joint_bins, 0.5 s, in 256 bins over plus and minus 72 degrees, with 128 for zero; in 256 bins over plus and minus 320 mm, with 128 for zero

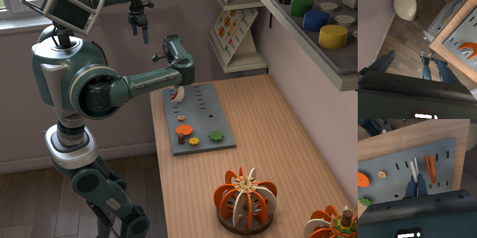R joints 86 4 -93 76 -93 86 -86, 473 46 977, 0 0 -100, 38 92 0, 5. L joints 107 64 -97 99 -81 98 -145, 453 344 1106, 0 0 -100, 0 -100 0, 110. Torso joints 451. Base. Camera -226 -1319 1902, 37 72 -59, 86 -50 -7

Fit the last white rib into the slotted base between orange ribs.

140 149 135 153 138 138 163 0 127 128 128 128 128 127 128 255 129 128 128 128
